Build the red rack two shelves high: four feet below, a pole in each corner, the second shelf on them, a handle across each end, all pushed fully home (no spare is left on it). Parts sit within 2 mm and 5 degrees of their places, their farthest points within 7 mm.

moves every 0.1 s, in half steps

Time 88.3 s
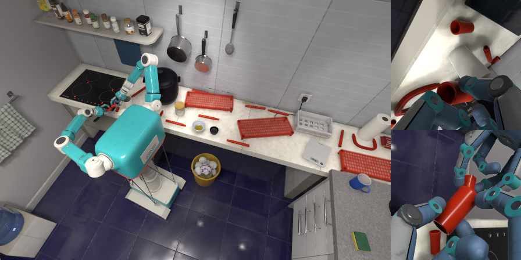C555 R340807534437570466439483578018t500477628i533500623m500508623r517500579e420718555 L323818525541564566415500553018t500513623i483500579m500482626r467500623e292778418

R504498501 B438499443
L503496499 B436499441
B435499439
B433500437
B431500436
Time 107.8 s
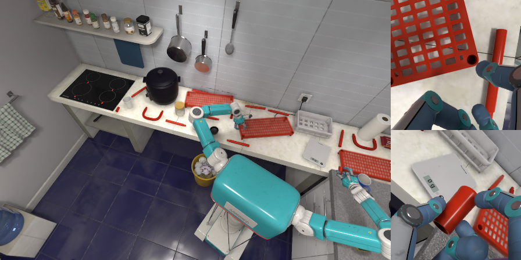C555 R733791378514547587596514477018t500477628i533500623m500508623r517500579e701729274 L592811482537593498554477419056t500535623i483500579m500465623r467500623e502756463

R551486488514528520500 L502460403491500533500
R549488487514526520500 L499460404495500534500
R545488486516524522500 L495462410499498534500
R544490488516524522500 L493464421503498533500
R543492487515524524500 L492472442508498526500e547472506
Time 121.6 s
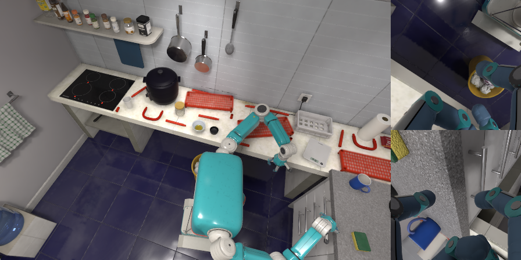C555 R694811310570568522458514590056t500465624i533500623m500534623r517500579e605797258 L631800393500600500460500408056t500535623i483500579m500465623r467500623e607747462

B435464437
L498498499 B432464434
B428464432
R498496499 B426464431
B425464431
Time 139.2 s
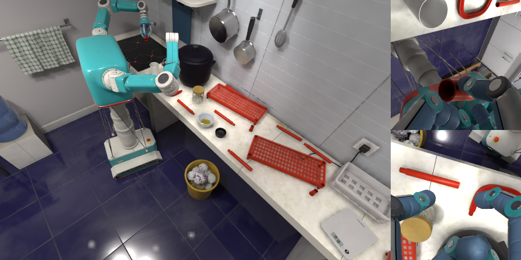C551 R475679514500600500479500598056t500465624i533500623m500534623r517500579e472647443 L417679629516570430598482504017t500512623i483500579m500482627r467500623e338649671

B495517506
B494517519
R498498502 B493517529
L493496497 B493518536
R496496501 B493519540
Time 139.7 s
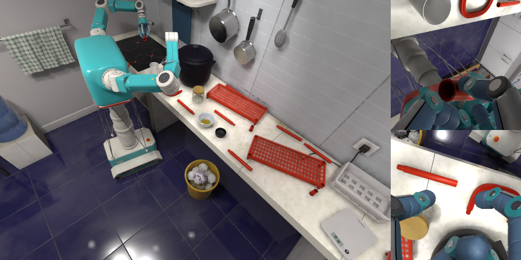C551 R475679517500600500475500597056t500465624i533500623m500534623r517500579e476648448 L412679630518570431598482508017t500512623i483500579m500482627r467500623e330649668

B492520543
L500498502 B491521548
B491522555
B490524562
B490526566
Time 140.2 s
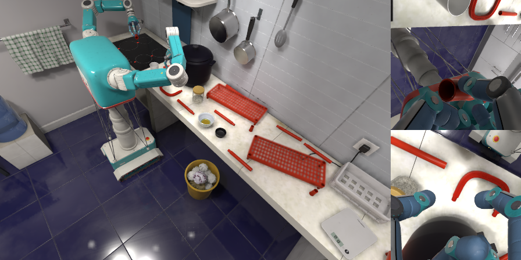C551 R474679532500600500461500592056t500465624i533500623m500534623r517500579e486647464 L395678634529570434596482523017t500512623i483500579m500482627r467500623e308649659

B490527575
R498498502 L498498500 B490529580
B490531583
B491533590
L498498500 B491535597
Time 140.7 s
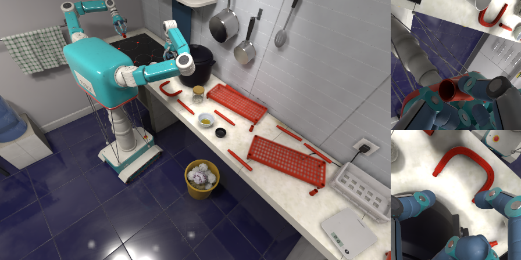C551 R469679555500600500440500580056t500465624i533500623m500534623r517500579e496647492 L368679635543570443588482544017t500512623i483500579m500482627r467500623e277649639

B492537598
B494539604
R500498500 B495541609
L498498502 B497543608
B498545603
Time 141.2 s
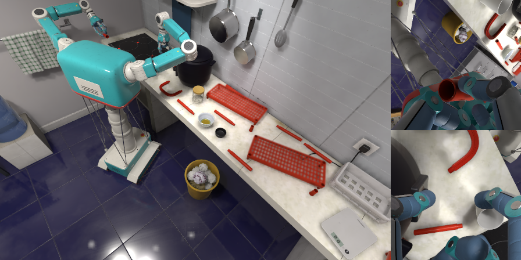C551 R453679584500600500418500557056t500465624i533500623m500534623r517500579e500647532 L332679628559570459569482570017t500512623i483500579m500482627r467500623e245649603

B498547593
B499551576
B497553578
B496555583
B496557585
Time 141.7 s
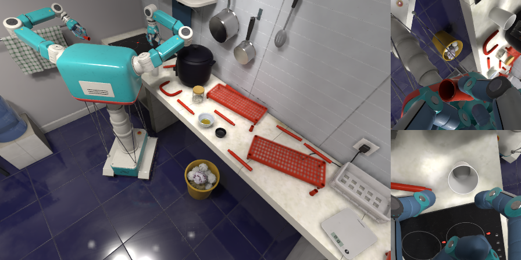C551 R434679606500600500405500532056t500465624i533500623m500534623r517500579e491647574 L304679614568570478547482587017t500512623i483500579m500482627r467500623e227649561

B496559590
B497562576
B497565556
R506498499 B496568552
B494569563
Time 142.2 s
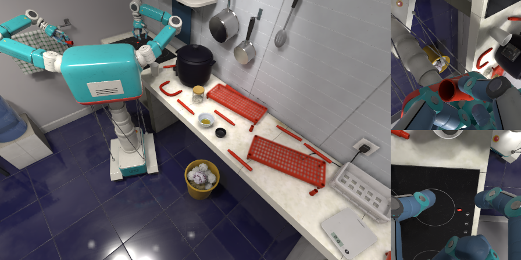C551 R406679625500600500400500501056t500465624i533500623m500534623r517500579e471647610 L280679593572570500518482597017t500512623i483500579m500482627r467500623e223649520

B493571574
B494573576
B496575564
Re503492497 B498578537
B496580527
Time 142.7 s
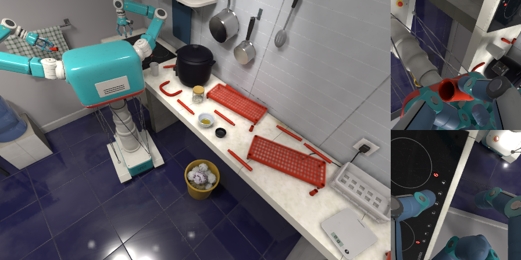C551 R373679634500600500404500471056t500465624i533500623m500534623r517500579e443647638 L263679566568570521488482598017t500512623i483500579m500482627r467500623e229648482

R503498497 L502496500 B495582524
B493583529
B493583539
B492583548
B495585534
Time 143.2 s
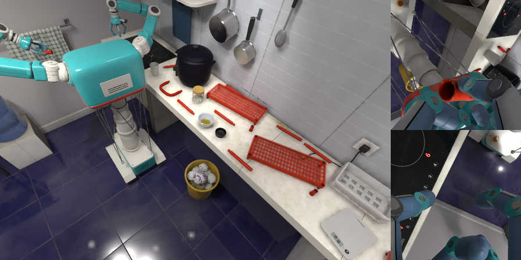C551 R358679634500600500409500457056t500465624i533500623m500535623r517500579e426646649 L259678551564570531474482595017t500512623i483500579m500482627r467500623e237648463

L497502503 B498587502
B497588492
R508496498 B496588489
R505494495
hold
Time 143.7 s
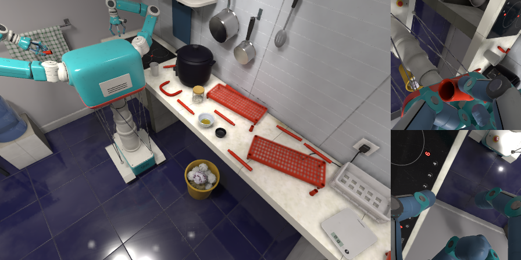C551 R361679634500600500408500460056t500465624i533500623m500535623r517500579e429646646 L260679554565570529477482596017t500512623i483500579m500482627r467500623e235648467

hold
hold
hold
L503498505
hold
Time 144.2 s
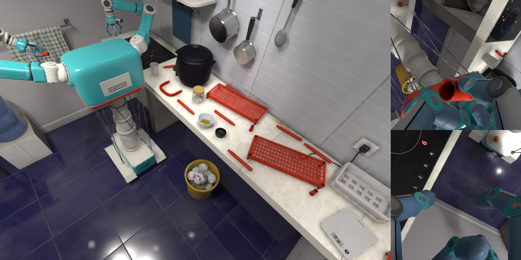C551 R358679635501600500409501459056t500465624i533500623m500535623r517500579e427646647 L258679553565570530476482595017t500512623i483500579m500482627r467500623e235648465

hold
hold
L496500499
R500498502i495500500r499500505 L498498502 B500501484
R513498505500504500500r497500507e518492496 L506498517500504500500
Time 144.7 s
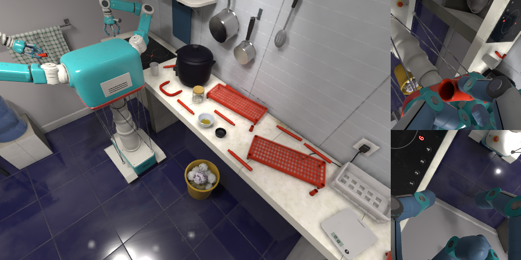C551 R353679634501600500411501455056t500465624i532500623m500535623r517500580e421646650 L256679548564569533471482594017t500512623i483500579m500482627r467500623e238648459

R528498498500504502500e527486492 L512494518500506502500
Rr497500507 L509496506500504500500
R494498499r497500507 L497500495500498500500
R486498501500496500500r496500507 L497498486500496500500
R491496498500496500500r496500506e483510506 L501496485
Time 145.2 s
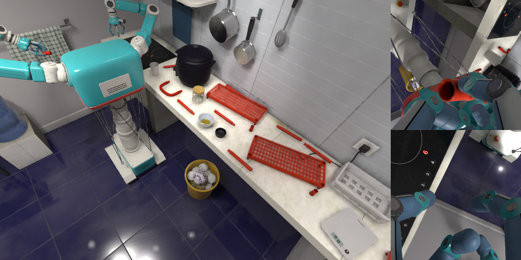C551 R359679633500600500409500459056t500465624i528500623m500535623r513500591e429645645 L259679552565570529476482595017t500512623i483500579m500482627r467500623e235648465

R495496497r496500506 L502496491500498500500
R496498501r496500506 L499498496
R498498500r495500506
Rr495500506
Rr495500506
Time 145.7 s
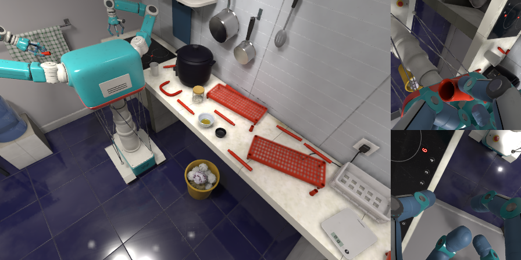C551 R358679633500600500409500459056t500465624i528500623m500535623r507500599e427646646 L258679551565570530476482595017t500512623i483500579m500482627r467500623e235648464

Rr495500506
Ri496500501r504500500
Rr494500506
Ri492500497
Ri492500497r494500505
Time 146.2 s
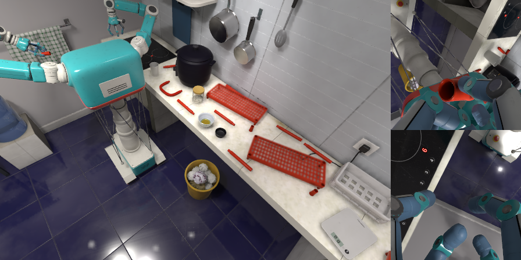C551 R358679633500600500409500459056t500465624i524500624m500535623r502500606e427646646 L258679551565570530476482595017t500512623i483500579m500482627r467500623e235648464

Ri492500497r494500505
Ri492500497r493500505
Ri492500497r493500505
Ri492500496r493500504
Ri492500496r493500504
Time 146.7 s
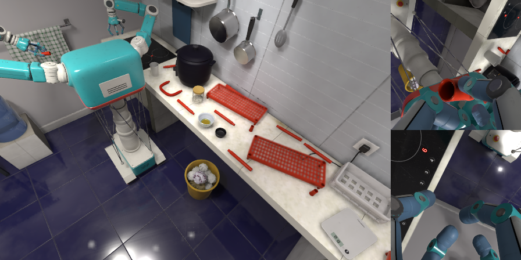C551 R358679633500600500409500459056t500465624i514500619m500535623r493500612e427646646 L258679551565570530476482595017t500512623i483500579m500482627r467500623e235648464

Ri493500496r493500504
Ri493500495r493500504
Ri493500495r492500503
Ri493500495r492500503
R502498500500498500500i493500495r492500503
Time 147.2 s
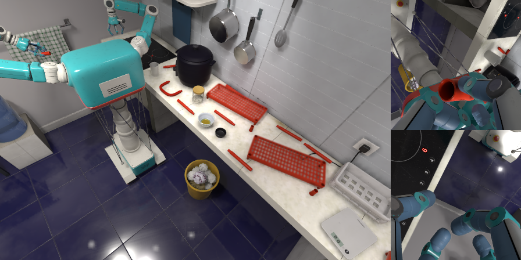C551 R358679633500600500409500459056t500465624i502500612m500535623r482500618e427646646 L258679551565570530476482595017t500512623i483500579m500482627r467500623e235648464

R507500505498492500500i494500495r492500503
R512504510498484498500i494500495r492500503
R516508517496476499500i494500494r492500502e520498496
R516510525496470499500i494500494r492500502e525486491
R518512529494466499500i494500494r494500502e523494493
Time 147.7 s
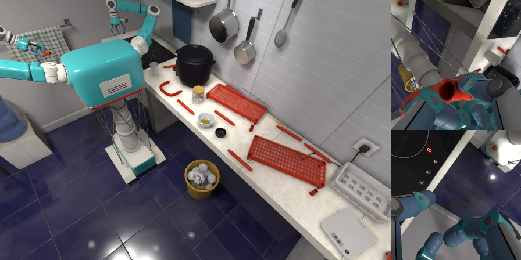C551 R361681637501600497418499443056t500465624i494500604m500535623r471500622e431645645 L258679551565570530476482595017t500512623i483500579m500482627r467500623e235648464

R521514530494464499500i495500494e520508498
R523514532494464499500i495500494e516510499
R525514529494464499500i495500493r499500500
R527514529494464499500i496500494
R529514529494462499500i496500493
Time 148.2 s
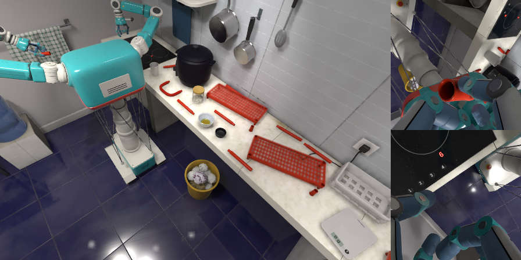C551 R367685645503600492439496421056t500465624i487500596m500535623r467500623e437648644 L258679551565570530476482595017t500512623i483500579m500482627r467500623e235648463

R529514529492462500500i496500493
R531512528492464502500i496500493
R532512526492464502500i497500494
R534514525494464501500i499500495
R534514525494464501500
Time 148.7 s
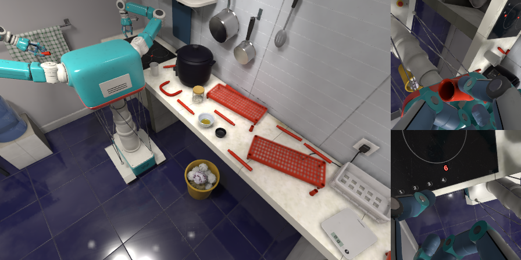C551 R375689653506599487470489405056t500465624i482500587m500535623r467500623e442651644 L258679551565570530475482595017t500512623i483500579m500482627r467500623e235648463

R536514525492464502500i500500497
R538514525492464502500i500500497
R540512524493464504500i500500497
R541512522493464504500i500500497
R543514519493464504500i500500497
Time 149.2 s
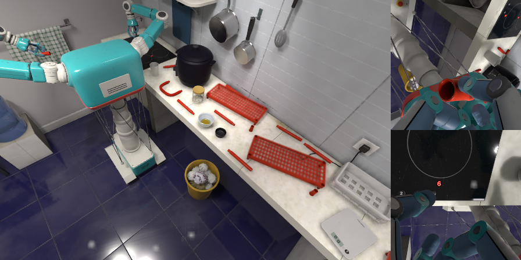C551 R386694660509598482507481402056t500465624i482500582m500535623r467500623e448653642 L258679551565570530475482595017t500512623i483500579m500482627r467500623e235648463

R545514519491464504500i501500497
R545514519490464502500
R547514519492464502500
R547512517493464504500 L502498500
R548512516491464504500
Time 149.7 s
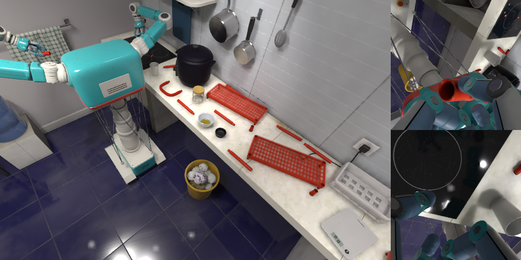C551 R399699666513597478540475412056t500465624i483500579m500535623r467500623e453654639 L258679551565570530475482595017t500512623i483500579m500482627r467500623e235648463

R550514514491464504500
R552514511491464504500
R553514511489464504500
R553514511489464506500
R555514511489466506500
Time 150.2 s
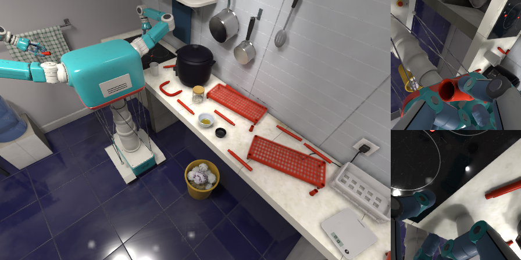C551 R413703669517595474568470433056t500465624i483500579m500535623r467500623e459654635 L259679551565570530475482595017t500512623i483500579m500482627r467500623e235648463

R557512508491466504500
R557512506491464504500
R556514504489464504500
R558514504487466505500
R560514502487466507500
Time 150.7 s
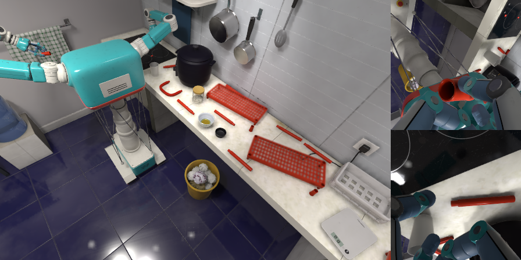C551 R429708671522593471587468463056t500465624i483500579m500535623r467500623e464653631 L259679551565570530475482595017t500512623i483500579m500482627r467500623e235648463

R560514502487464507500
R559512500487466505500
R559512498487466505500
R561514497487466505500
R563514497485466507500
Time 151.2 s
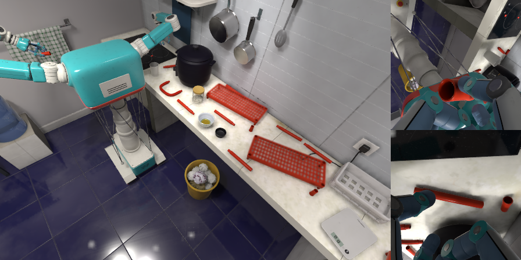C551 R444712671526591468595470493056t500465624i483500579m500535623r467500623e468652627 L259679551565570530475482595017t500512623i483500579m500482627r467500623e235648463

R562512495485466507500
R562512493485466505500
R561514491485466505500
R561514491483468508500
R563514491483468508500
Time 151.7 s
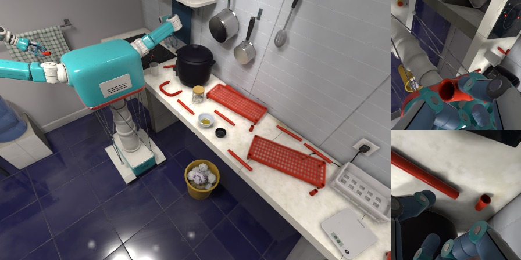C551 R463717670532587464593478531056t500465624i483500579m500535623r467500623e471650624 L259679551565570530475482595017t500512623i483500579m500482627r467500623e235648463

R563514489483468506500
R561512487483468506500
R560514485481468508500
R558516486481468508500
R556518486481470506500
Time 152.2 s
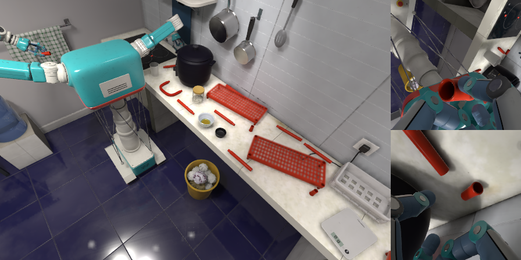C551 R478721666538584461581490557056t500465624i483500579m500535623r467500623e473649621 L259679551565570530475482595017t500512623i483500579m500482627r467500623e235648463

R547522488485474505500
R535528491489480504500
R523528493493490504500
R513522495
R505512497
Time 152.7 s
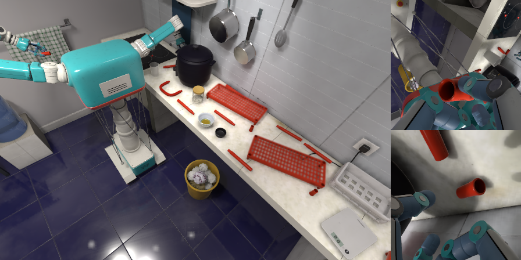C551 R488728664542581458570501572056t500465624i483500579m500535623r467500623e473651622 L259679551565570530475482595017t500512623i483500579m500482627r467500623e235648463

hold
hold
hold
R506504499
R513516495500502500500
